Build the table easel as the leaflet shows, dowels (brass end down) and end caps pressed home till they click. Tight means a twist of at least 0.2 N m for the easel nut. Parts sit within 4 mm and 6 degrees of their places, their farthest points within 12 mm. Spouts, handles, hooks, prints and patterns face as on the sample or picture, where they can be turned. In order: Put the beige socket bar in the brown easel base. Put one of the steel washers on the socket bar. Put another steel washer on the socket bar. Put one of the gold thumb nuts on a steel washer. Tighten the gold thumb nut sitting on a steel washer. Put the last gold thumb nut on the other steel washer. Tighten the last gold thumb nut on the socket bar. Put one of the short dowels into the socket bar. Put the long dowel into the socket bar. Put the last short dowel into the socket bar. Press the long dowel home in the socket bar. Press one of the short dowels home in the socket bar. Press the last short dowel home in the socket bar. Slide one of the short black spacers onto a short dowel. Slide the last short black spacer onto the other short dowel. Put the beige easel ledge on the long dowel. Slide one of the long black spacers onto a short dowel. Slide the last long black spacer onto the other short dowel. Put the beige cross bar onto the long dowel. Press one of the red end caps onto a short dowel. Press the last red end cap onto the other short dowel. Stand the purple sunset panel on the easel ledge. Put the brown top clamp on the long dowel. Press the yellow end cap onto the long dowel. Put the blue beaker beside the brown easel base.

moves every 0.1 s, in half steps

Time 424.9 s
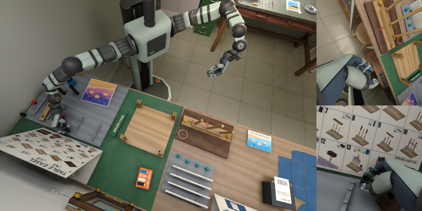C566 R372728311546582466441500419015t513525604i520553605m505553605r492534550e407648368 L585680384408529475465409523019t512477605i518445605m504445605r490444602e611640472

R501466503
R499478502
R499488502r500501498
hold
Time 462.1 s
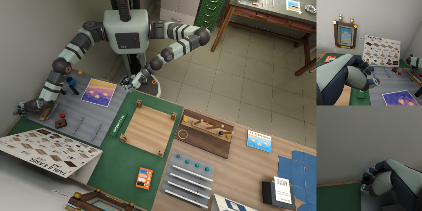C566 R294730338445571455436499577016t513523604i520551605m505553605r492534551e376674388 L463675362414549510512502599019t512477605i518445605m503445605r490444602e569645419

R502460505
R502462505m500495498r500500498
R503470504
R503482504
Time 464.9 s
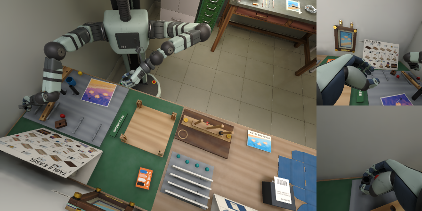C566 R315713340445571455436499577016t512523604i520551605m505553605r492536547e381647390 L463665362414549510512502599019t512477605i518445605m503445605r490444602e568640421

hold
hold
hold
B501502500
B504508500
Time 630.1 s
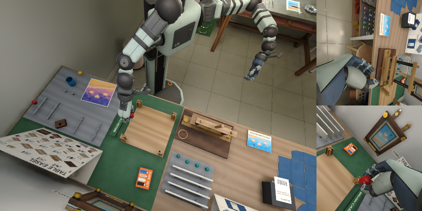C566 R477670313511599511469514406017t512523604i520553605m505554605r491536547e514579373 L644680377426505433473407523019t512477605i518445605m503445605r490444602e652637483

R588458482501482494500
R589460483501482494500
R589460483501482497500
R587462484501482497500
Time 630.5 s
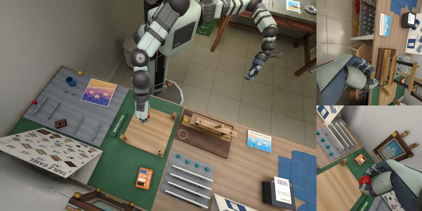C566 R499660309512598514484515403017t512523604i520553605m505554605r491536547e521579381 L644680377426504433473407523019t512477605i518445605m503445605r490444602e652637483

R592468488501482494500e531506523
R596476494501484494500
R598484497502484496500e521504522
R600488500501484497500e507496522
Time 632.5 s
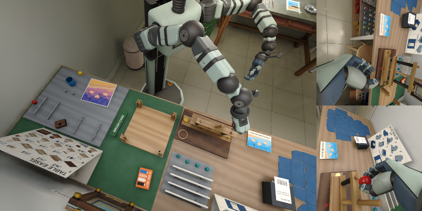C566 R598664298512596525538519409017t512523605i520553605m505554605r491536547e537598366 L644680377426505433473407523019t512477605i518445605m504445605r490444602e652637483

R497572469
R489562476499498498500
R490544485499498498500
R494528490
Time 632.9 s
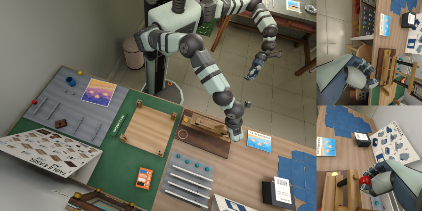C566 R598675294512596525539519410017t512523605i520553605m505554605r491536547e538606360 L644680377426504433473407523019t512477605i518445605m504445605r490444602e652637483

hold
hold
R497498502
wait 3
R496500500
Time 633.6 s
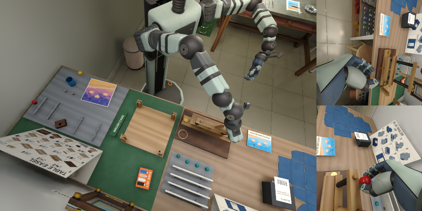C566 R597677293512596525539518410017t512523605i520553605m505554605r491536547e538607359 L644680377426504433473407523019t512477605i518445605m503445605r490444602e652637483

R493498500
hold
hold
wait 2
R499500503
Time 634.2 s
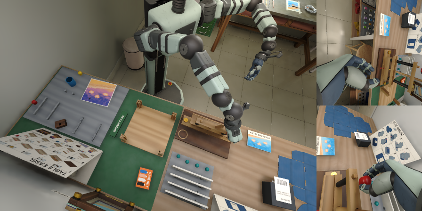C566 R597676293512596525539518410017t512523605i520553605m505554605r491536547e538607359 L644680377426504433473407523019t512477605i518445605m503445605r490444602e652637483

R502500503
R507500503
R507500503501498497500
R507500503
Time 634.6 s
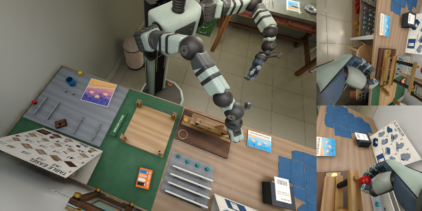C566 R599677293513596525540518410017t512523605i520553605m505554605r491536547e538608359 L644680377426504433473407523019t512477605i518445605m503445605r490444602e652637483

R507500503
R507500503501500497500
R508500505
R507500503
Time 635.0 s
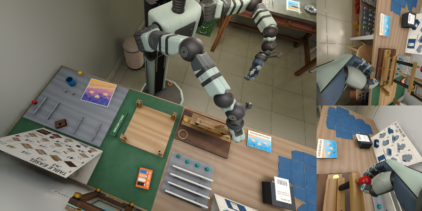C566 R601677294514596526540518410017t512523605i520553605m505554605r491536547e538609358 L644680377426504433473407523019t512477605i518445605m503445605r490444602e652637483

R507500503502500499500
R504502502
R500506504
R499508506
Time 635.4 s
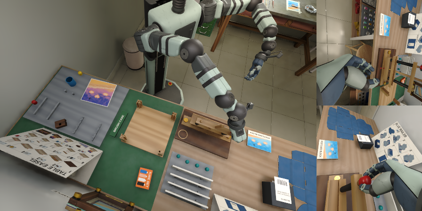C566 R603678294514595526540519410017t512523605i520553605m505554605r491536547e539610358 L644680377426504433473407523019t512477605i518445605m503445605r490444602e652637483

R498510504
R498510504
R496510505
R496508505
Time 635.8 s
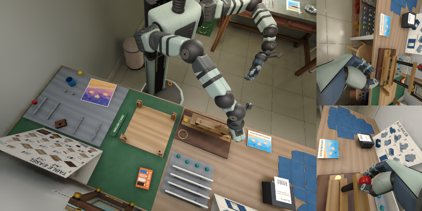C566 R603680295514595527540519410017t512523605i520553605m505554605r491536547e540611358 L644680377426504433473407523019t512477605i518445605m503445605r490444602e652637483

R497506502
hold
hold
hold
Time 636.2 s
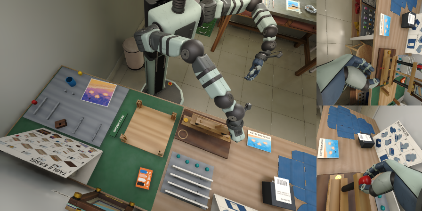C566 R603681295514595526540519410017t512523605i520553605m505554605r491536547e540611358 L644680377426504433473407524019t512477605i518445605m503445605r490444602e652637483

R497502502t503529488i498486495m500486494
R497504502t504533484i498483493m500483492
R498508504t504534484i497482493m500482492
R498512504499500498500
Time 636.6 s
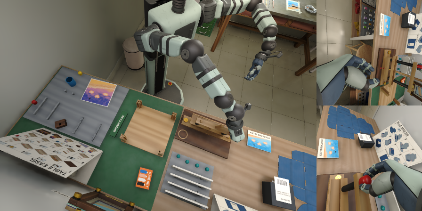C566 R603681295515595526540518410016t512524604i521552605m507554605r491536547e540611358 L644679377426504433473407524019t512477605i518445605m503445605r490444602e652637483

R499514506
R500518507
R500520507t505535483m496483492
hold
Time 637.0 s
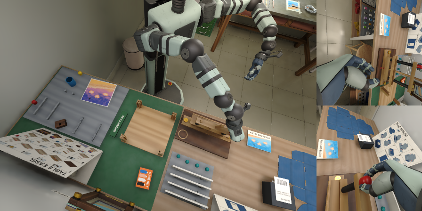C566 R603682295516596525540517410017t512523604i518552605m508553605r491536547e540611358 L644679378426504433473407524019t512477605i518445605m504445605r490444602e652637483

hold
hold
Ri499483493m500482491
R497500499500500500500
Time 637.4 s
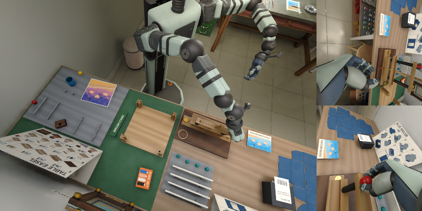C566 R603682295516596525541517410016t511524604i517552605m504554605r491536547e540612358 L644679378426504433473407524019t512477605i518445605m503445605r490444602e652637483

hold
hold
hold
hold
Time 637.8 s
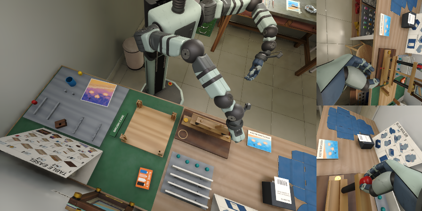C566 R603682295516596525541517410016t512524604i517552605m501553605r491536547e540611359 L644680377426504433473407523019t512477605i518445605m503445605r490444602e652637483

R497498502
hold
hold
hold
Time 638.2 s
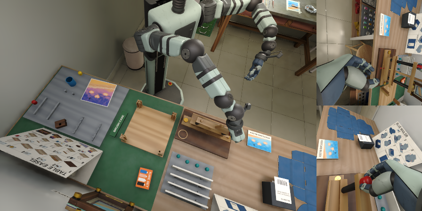C566 R603681295516596525541517410016t512524604i517552605m501553605r491536547e540611359 L644680377426504433473407523019t512477605i518445605m503445605r490444602e652637483

Rt503528488i500485495m503484493
Rt501511497i501495499m502494498
Rt499500500i499500500m499500500
Rt499500500i499500500m498500500
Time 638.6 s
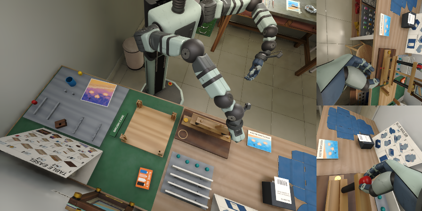C566 R603681295516596525541517410018t513523605i518553606m502554605r491536547e540611359 L644679377426504433473407524019t512477605i518445605m504445605r490444602e652637483

Rt500500499i499501500m499501500
Rt500500499m500501499
Rt500499499i500502499m500503499
Rt500494500i500507499m500507499r500499502
Rt501491500i502511499m502509500r500499504
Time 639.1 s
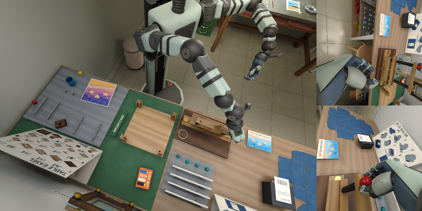C566 R603681295516596525540517410024t512520604i517556605m501557605r491536548e540611359 L644680377426504433473407523019t512477605i518445605m503445605r490444602e652637483

Rt501494500i502508500r500498505
Rt500498500i503503500m503503500r500499505
Rm502501500r500499504
Rm502500500r500500503
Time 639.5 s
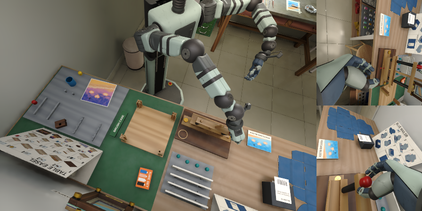C566 R603681295516596525540517410037t513514604i519564605m504564605r492534553e540611359 L644680377426504433473407523019t512477605i518445605m503445605r490444602e652637483

R495502503
R493504504503500501500
R493490500
R491472494
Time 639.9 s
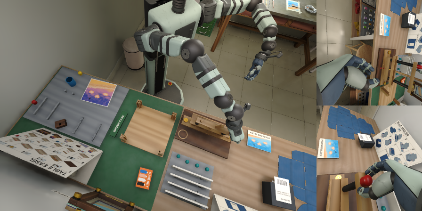C566 R603681295515595526540518410036t512515604i520563605m505564605r491534555e540611358 L644680377426504433473407523019t512477605i518445605m503445605r490444602e652637483

R490456492
R490448492
R492440495
R494434499
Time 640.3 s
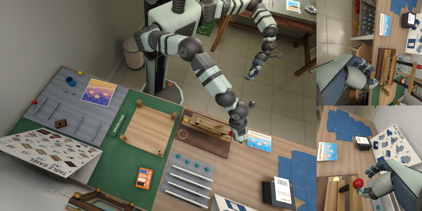C566 R602671293515595526540518410036t512515604i520563605m505564605r491534555e537608358 L644680377426504433473407523019t512477605i518445605m503445605r490444602e652637483

R497428499
R497426499
R496442500
R496460500
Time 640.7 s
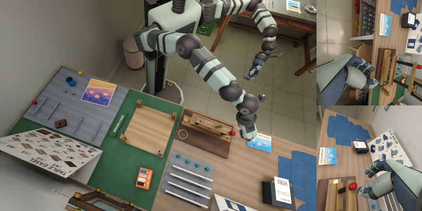C566 R602657293515595526540518410036t512515604i520563605m505564605r491534555e534605358 L644680377426504433473407524019t512477605i518445605m503445605r490444602e652637483

R496480500
hold
hold
hold
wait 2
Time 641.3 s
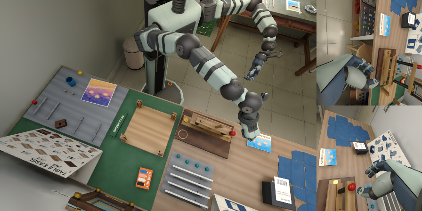C566 R602655293515595526540518410036t512515604i520563605m505564605r491534555e534605357 L644680377426504433473407523019t512477605i518445605m503445605r490444602e652637483

B496496497
B489489492
B479481486
B470473480
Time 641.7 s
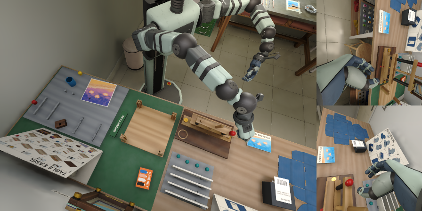C566 R594655292515595526538518410036t512515604i520563605m505564605r491534555e526604359 L638680376425504434474406524019t512477605i518445605m503445605r490444602e646637482

B463467474
B457461470
B453458467
R501502504 B450456466
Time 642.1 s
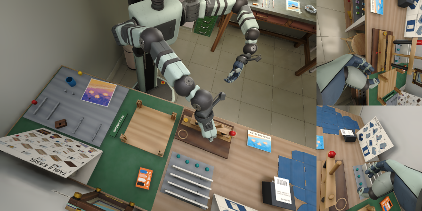C566 R556654293518595524531518407036t512515604i520563605m505564605r491534555e495604365 L607679373420505441475407526019t512477605i518445605m503445605r490444602e626637477

B450456466
B451457467
B454459468
B459463471
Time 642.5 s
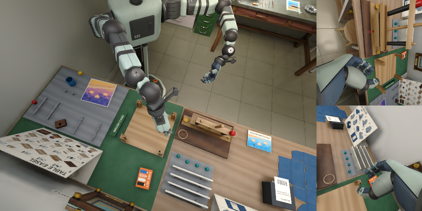C566 R513654298520595522521518404036t512515604i520563605m505564605r491534555e461604375 L572679372414505449478407529019t512477605i518445605m503445605r490444602e601637474

B466469476
B473476481
B482483487
B491491493
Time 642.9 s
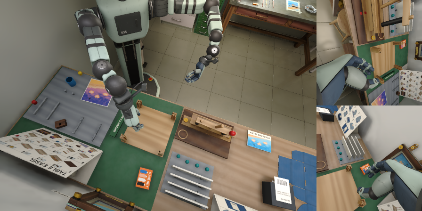C566 R488654303522595521516518403036t512515604i520563605m505564605r491534555e440605383 L550679373411505454480407530019t512477605i518445605m503445605r490444602e586637473

hold
hold
hold
hold
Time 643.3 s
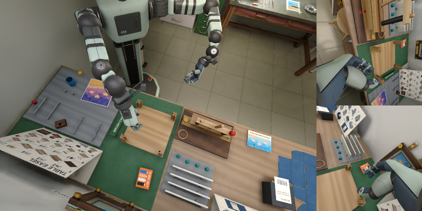C566 R488655302521595521515518403036t512515604i520563605m505564605r491534555e439605383 L551680373411504455480407530019t512477605i518445605m503445605r490444602e586637473

hold
hold
hold
hold
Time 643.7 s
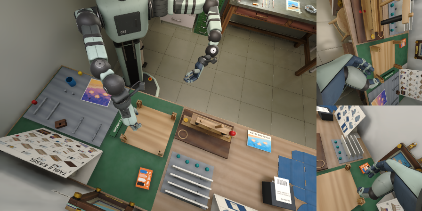C566 R487654303522595521515518403036t512515604i520563605m505564605r491534555e439604383 L550679373411505455480407530019t512477605i518445605m503445605r490444602e586637473

hold
hold
R485502508500506500500t500499500i500501500m500501500
R470508513499512501500
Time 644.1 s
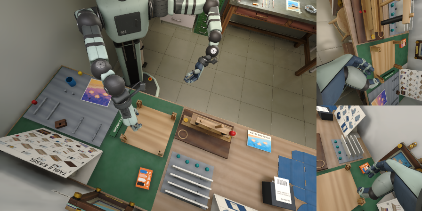C566 R487655303522595521514518403036t512515604i520563605m505564605r491534555e439604384 L550680373411504455480407530019t512477605i518445605m503445605r490444602e586637473

R450516520499520501500
R435522525499528501500
R425526529497532503500
R421526531497534503500
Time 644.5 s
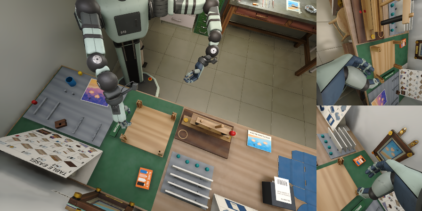C566 R475660307524596515495517402038t512514604i520564605m505565605r491534555e440594393 L550680373411504455480407530019t512477605i518445605m503445605r490444602e586637473

R419528530497534503500
R421528528497534503500
R421528528497534503500
R421528528497536503500e495484517
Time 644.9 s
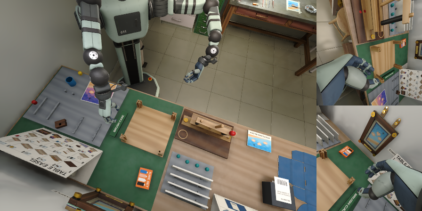C566 R458666313525597507471515406038t512514604i520564605m505565605r491534555e441588400 L550680373411504455480407530019t512477605i518445605m503445605r490444602e586637473

R421528528497536503500e492488512
R422528529497534503500
R422528529497534503500
R424528528497534503500e484492497
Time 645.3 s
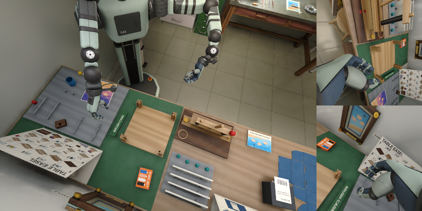C566 R442672318524597499447512416038t512514604i520564605m505565605r491534555e440585403 L550680373411504455480407530019t512477605i518445605m503445605r490444602e586637473

R421530528499534504500e480494493
R421530528499534504500
R422528529497536503500
R422528529497536503500
